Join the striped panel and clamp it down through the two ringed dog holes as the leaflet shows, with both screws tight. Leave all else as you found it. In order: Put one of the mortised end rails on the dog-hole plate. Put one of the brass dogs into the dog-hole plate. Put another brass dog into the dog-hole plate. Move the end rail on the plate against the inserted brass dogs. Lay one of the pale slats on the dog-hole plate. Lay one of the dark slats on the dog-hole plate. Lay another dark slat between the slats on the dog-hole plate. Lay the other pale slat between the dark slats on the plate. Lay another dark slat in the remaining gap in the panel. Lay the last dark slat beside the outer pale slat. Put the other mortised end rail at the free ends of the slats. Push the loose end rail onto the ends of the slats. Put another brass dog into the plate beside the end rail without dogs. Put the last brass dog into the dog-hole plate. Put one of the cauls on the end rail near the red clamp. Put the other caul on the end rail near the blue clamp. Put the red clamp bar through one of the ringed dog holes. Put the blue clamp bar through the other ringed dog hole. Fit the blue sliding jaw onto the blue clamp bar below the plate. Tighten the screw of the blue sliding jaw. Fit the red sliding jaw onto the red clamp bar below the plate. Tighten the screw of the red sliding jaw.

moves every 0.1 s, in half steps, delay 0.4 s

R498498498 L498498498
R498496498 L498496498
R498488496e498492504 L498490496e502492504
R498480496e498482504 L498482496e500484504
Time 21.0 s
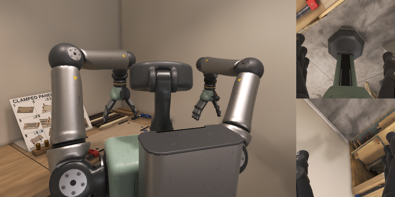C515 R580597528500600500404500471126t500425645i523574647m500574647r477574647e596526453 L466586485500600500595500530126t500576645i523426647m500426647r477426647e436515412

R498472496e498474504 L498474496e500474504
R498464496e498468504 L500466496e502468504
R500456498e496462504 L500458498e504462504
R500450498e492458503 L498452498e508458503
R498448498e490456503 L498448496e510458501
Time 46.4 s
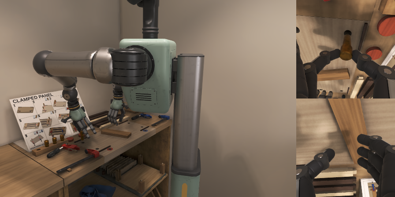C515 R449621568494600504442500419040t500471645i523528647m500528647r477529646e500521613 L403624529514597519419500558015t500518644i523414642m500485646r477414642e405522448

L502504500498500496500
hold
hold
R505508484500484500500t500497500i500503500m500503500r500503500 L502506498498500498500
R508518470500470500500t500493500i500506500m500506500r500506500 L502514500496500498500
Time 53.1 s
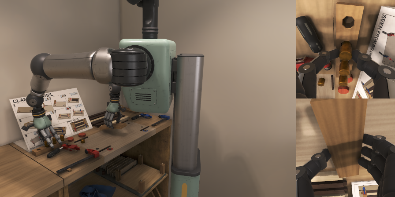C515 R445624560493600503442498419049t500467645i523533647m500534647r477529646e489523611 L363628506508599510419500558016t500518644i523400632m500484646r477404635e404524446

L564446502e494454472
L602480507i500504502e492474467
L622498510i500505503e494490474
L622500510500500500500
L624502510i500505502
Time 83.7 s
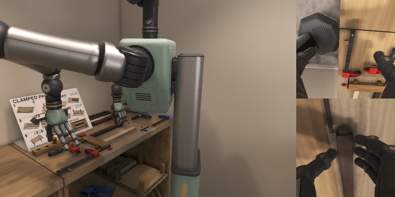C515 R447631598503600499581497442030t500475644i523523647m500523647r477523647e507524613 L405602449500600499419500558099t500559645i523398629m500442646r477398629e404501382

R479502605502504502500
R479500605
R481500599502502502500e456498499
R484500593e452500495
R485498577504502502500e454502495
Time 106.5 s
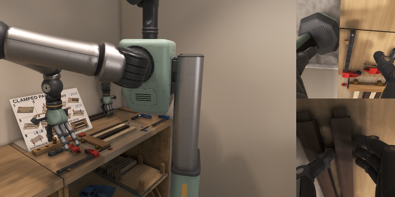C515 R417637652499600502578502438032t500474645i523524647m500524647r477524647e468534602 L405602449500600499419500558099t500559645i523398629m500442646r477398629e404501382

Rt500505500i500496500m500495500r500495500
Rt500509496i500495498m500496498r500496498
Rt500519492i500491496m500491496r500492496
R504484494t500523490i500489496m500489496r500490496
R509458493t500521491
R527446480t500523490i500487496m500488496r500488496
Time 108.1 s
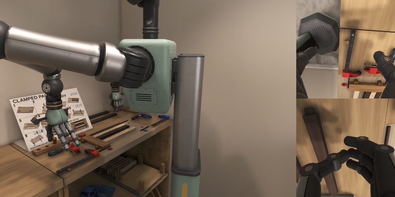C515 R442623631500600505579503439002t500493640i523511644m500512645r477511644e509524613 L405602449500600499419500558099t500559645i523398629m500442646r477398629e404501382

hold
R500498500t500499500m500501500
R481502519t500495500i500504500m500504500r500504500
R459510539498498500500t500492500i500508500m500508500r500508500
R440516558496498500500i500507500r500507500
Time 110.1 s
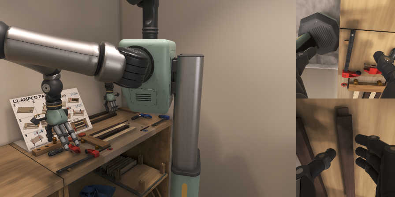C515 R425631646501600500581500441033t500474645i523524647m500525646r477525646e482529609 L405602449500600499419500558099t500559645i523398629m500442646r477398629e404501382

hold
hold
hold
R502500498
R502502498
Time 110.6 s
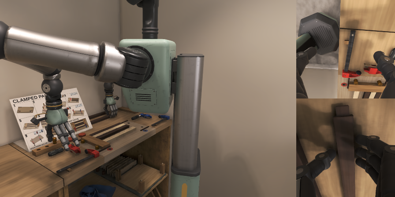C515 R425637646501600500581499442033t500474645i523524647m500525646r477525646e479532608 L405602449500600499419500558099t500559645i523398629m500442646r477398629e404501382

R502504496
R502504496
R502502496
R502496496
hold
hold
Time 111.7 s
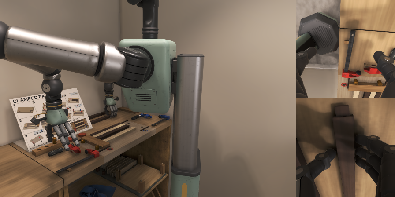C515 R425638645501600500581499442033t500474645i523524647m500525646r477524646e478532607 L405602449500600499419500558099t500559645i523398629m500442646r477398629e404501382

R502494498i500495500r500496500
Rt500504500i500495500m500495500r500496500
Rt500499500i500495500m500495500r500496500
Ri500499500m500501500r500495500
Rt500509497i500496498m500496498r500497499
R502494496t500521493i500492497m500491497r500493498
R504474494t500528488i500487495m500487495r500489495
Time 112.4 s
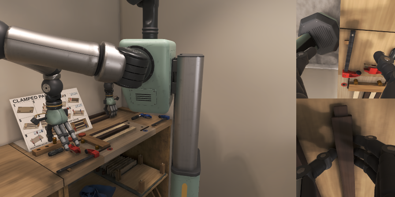C515 R425637646501600500581499442025t500476645i523519647m500520647r477520647e479532608 L405602449500600499419500558099t500559645i523398629m500442646r477398629e404501382

R513450489t500525489
R536442470502502500500t500525489i500485495m500486495r500487495
R560448450
R575462433502502498500
R577474421
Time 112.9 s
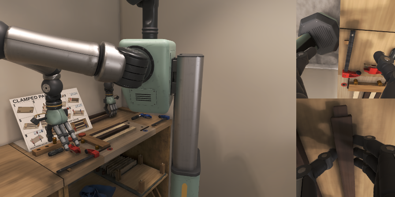C515 R425634645502600500581499442022t500479644i523519646m500519646r477519646e480531608 L405602449500600499419500558099t500559645i523398629m500442646r477398629e404501382

R570484411500500498500
R565490404500502498500
R555494397500502498500
R549498397
R547498393
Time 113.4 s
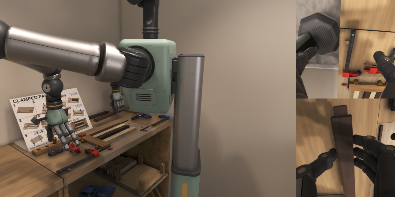C515 R444623627503600503580500440022t500479644i523518646m500519646r477519646e508524613 L406602449500600499419500558099t500559645i523398629m500442646r477398629e404501382

R547498393500500498500
R545498397
R543498403
R535498422
R526498444
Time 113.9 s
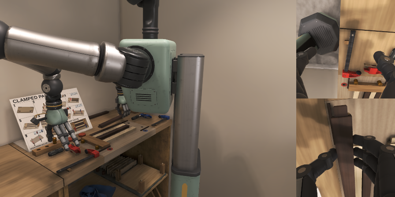C515 R456623602504600505580500440022t500479644i523518646m500519646r477519646e518524613 L405602449500600499419500558099t500559645i523398629m500442646r477398629e404501382

R514498469
hold
hold
hold
hold
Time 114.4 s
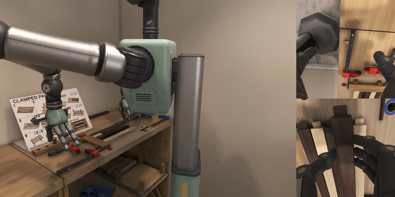C515 R464623581504600505580500440022t500479644i523518646m500519646r477519646e518524613 L405602449500600499419500558099t500559645i523398629m500442646r477398629e404501382

hold
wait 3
R502518502498502496500
R502536504496504494500
R502540502
R500534498
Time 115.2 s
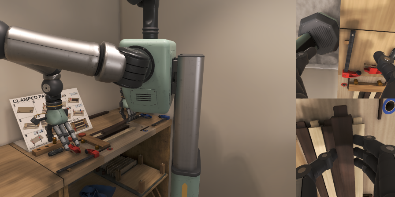C515 R464623581504600505580499440022t500479644i523518646m500519646r477519646e518524613 L405602449500600499419500558099t500559645i523398629m500442646r477398629e404501382

R500526494
R499516492
R495506488
R491502483
R489502483e470500500
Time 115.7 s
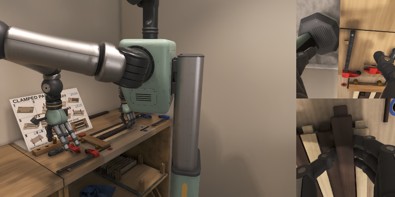C515 R464633582508600503579496438022t500479644i523518646m500519646r477519646e513527613 L405602449500600499419500558099t500559645i523398629m500442646r477398629e404501382

R489502483e472502498
R493502487e482504499
R499500490
hold
hold
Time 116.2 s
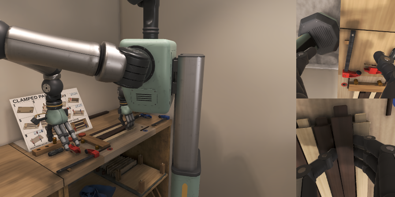C515 R462633579507600503579496438022t500479644i523518646m500519646r477519646e510527613 L406602449500600499419500558099t500559645i523398629m500442646r477398629e404501382

hold
R500500496t500512496i500493498m500492498r500493498
Rt500500501i500499500m500499500r500499500
Rt500499500i500501500m500501500r500501500
R500500496
Rt500499500i500501500m500501500r500501500
Rt500499500r500501500
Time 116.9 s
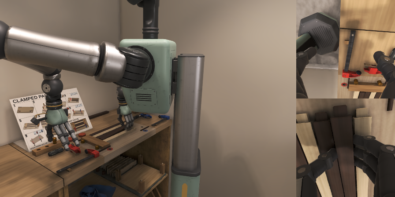C515 R461633578507600503579496439023t500478644i523519647m500519646r477520647e508527613 L405602449500600499419500558099t500559645i523398629m500442646r477398629e404501382

R502498498t500495500i500505500m500505500r500506500
R502494498t500489500i500510500m500509500r500511500
R500470500t500484500i500512500m500512500r500514500
R495448508t500486500i500513500m500512500r500512500
R471456538t500488501i500512500m500512500r500511500
R445478572502500502500t500489501i500512500m500512500r500510500
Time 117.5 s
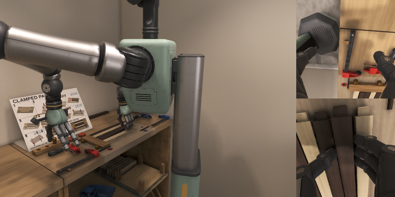C515 R461633578507600503579496438030t500475644i523523647m500523647r477524647e508527613 L405602449500600499419500558099t500559645i523398629m500442646r477398629e404501382

R432496592500500504500t500488500i500512500m500512500r500511500
R427504597500498504500t500488500i500512500m500512500r500511500
R427504597502498504500t500487500i500512500m500512500r500512500
R429504597502500504500t500487500i500512500m500512500r500512500
R429502597502500506500t500487500i500511500m500512500r500512500e448500496
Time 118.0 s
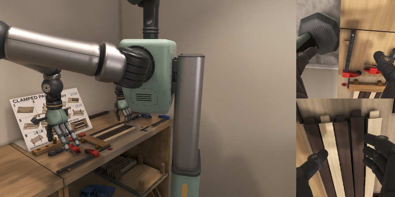C515 R455625586506600503579497438063t500458645i523539647m500539647r477540647e510525613 L406602449500600499419500558099t500559645i523398629m500442646r477398629e404501382

R429502595t500492500e440498492
R427502597502498504500i500505499e429502487
R429504597502498506500i500502499
R431504596
R436502592502500504500
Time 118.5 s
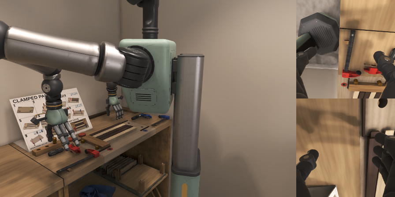C515 R433627617503600502579499439102t500439645i523559647m500559647r477559647e496525613 L405602449500600499419500558099t500559645i523398629m500442646r477398629e404501382

R447500575
R462500554504500502500
R480498527504500502500
R497496508
hold
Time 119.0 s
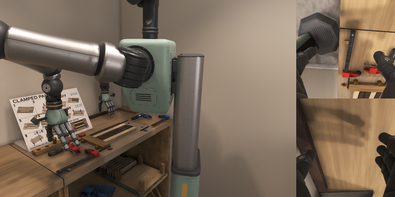C515 R416628640499600501580501440107t500437645i523562646m500562647r477562647e477528607 L405602449500600499419500558099t500559645i523398629m500442646r477398629e404501382

hold
hold
R500498496
R499504492
R499514486
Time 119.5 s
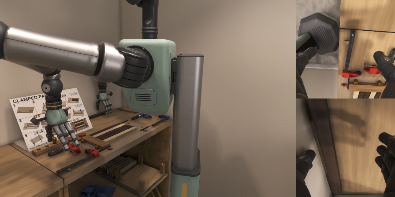C515 R411628648498600502580503440107t500437645i523562646m500562647r477562647e466530602 L406602449500600499419500558099t500559645i523398629m500442646r477398629e404501382

R499520486
R501522492500498500500
R502522496
R504518496500500500500
R507512492
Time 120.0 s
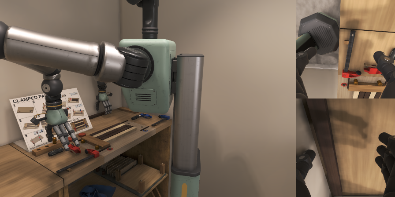C515 R410631647498600502580503440107t500437645i523562646m500562647r477562647e466532602 L405602449500600499419500558099t500559645i523398629m500442646r477398629e404501382

R513510489
R521508485t500500499
R527502480e533486522
R532498476e538486525
R530496478e535492518
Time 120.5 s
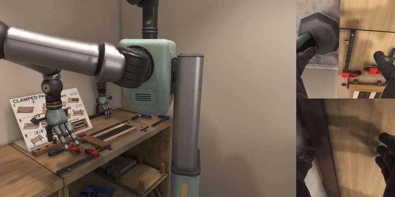C515 R410637646498600502580503440108t500436645i523562646m500562647r477562647e466535601 L405602449500600499419500558099t500559645i523398629m500442646r477398629e404501382

R519496483
R509496491
hold
hold
hold
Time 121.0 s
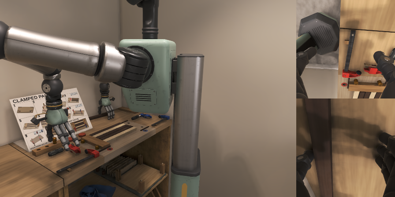C515 R417637642498600502580503440108t500436644i523562646m500562647r477562647e476532607 L406602449500600499419500558099t500559645i523398629m500442646r477398629e404501382

R502490498t500504500i500496500m500498499r500497499
R500482498t500508500i500492500m500494499r500494499
R500480498t500511501i500490500m500491500r500491500
R502480498t500510500i500489500m500490500r500490500
R500480500t500508500i500489500m500489500r500489500
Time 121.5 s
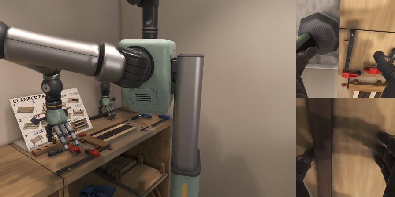C515 R417637641498600502580503440108t500436644i523562646m500562647r477562647e477531607 L405602449500600499419500558099t500559645i523398629m500442646r477398629e404501382

R500480502500502500500t500506500i500488500m500489500r500489500
R500482502500504500500t500506500i500488500m500489500r500489500
R500484506500506500500t500507500i500488500m500489500r500489500
R497486508500508500500t500508500i500489500m500488500r500488500
R497490510500510500500t500509500i500488500m500488500r500488500
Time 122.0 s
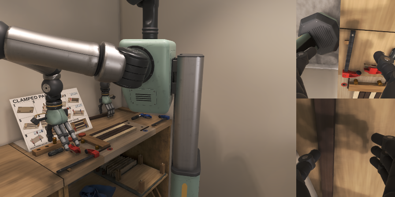C515 R417633642498600502580503440082t500448645i523547646m500548646r477548646e477529607 L405602449500600499419500558099t500559645i523398629m500442646r477398629e404501382

R499494512500510500500t500509500i500490500m500488500r500488500
R499496510500510500500t500510500i500495500m500495500r500495500
R499496510500510500500t500511500i500497500m500495500r500495500
R499494512500510502500t500512500
R499494512502512502500t500502500i500498500
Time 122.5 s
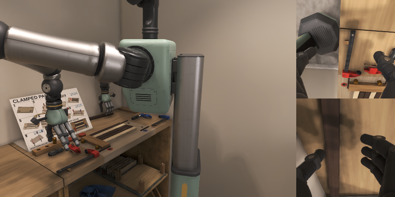C515 R416630644498600502576503435056t500457645i523529646m500531647r477531646e475529607 L405602449500600499419500558099t500559645i523398629m500442646r477398629e404501382

R499496510502512500500t500510498i500493499m500493499r500493499
R499496510500510500500t500502500i500499500m500499500r500499500
R499496512500510500500
R499494512500510500500t500501501i500503501r500503501
R499494510500510500500
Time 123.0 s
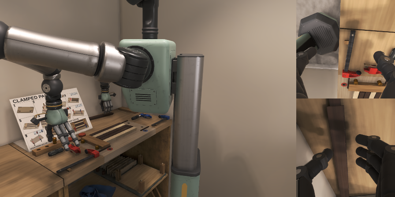C515 R415629648498600502568503427038t500469645i523524646m500525647r477524646e472530605 L405602449500600499419500558099t500559645i523398629m500442646r477398629e404501382

Rt500502500i500501500m500501500r500501500
hold
hold
hold
R502496498
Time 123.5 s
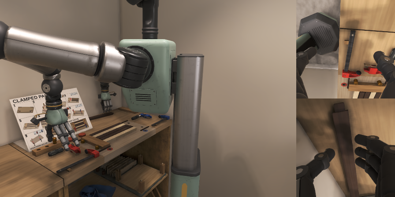C515 R414629652498600502561503421033t500473645i523524647m500524646r477524647e467531602 L405602449500600499419500558099t500559645i523398629m500442646r477398629e404501382

R504496498
hold
hold
hold
R506516496500490500500
R508534497500482500500
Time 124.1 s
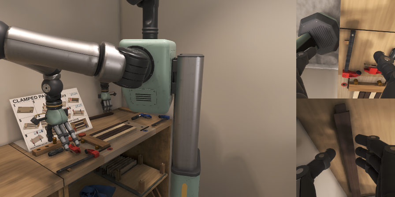C515 R415629652498600502561503421033t500473645i523524646m500524646r477524647e467531602 L405602449500600499419500558099t500559645i523398629m500442646r477398629e404501382

R506534496502486500500
R504522496
R504512496
R502506496
R502502496
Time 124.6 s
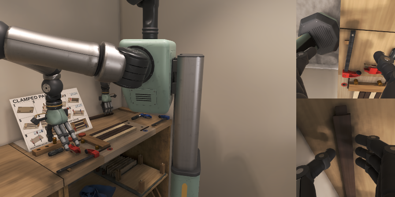C515 R415634652498600502567502426033t500473645i523524646m500524646r477524647e466534602 L405602449500600499419500558099t500559645i523398629m500442646r477398629e404501382

hold
hold
Rt500502500i500499500m500499500r500498500
Rt500505500i500495500m500495500r500495500
hold
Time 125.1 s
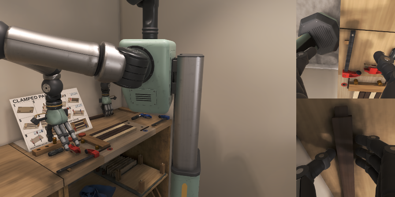C515 R415637652498600502568503427033t500473645i523524646m500524646r477524647e465536601 L405602449500600499419500558099t500559645i523398629m500442646r477398629e404501382

Rt500505500i500495500m500495500r500495500
Rt500501500i500495500m500495500r500498500
Rt500506498i500498499m500498499r500498499
Rt500516494i500494498m500494498r500493498
Rt500525489i500489496m500489496r500488496
Rt500526488i500487495m500487495r500487495
Ri500486495m500486495r500485495
R504492494t500524489
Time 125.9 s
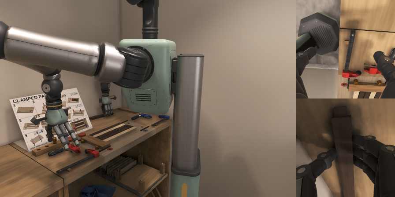C515 R415637652498600502568503427025t500477645i523519647m500520647r477520647e465536601 L405602449500600499419500558099t500559645i523398629m500442646r477398629e404501382

R509470493
R515450487
R536450472500498500500
R555460456500496500500
R568468444500494498500
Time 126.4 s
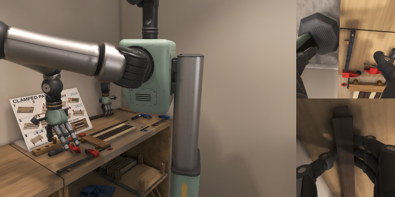C515 R416636652498600503568503427022t500480644i523519646m500519646r477519646e468534602 L405602449500600499419500558099t500559645i523398629m500442646r477398629e404501382

R577476433500492498500
R581484425500490498500
R583486421500490498500
R580488415500492498500
R574492411500494500500
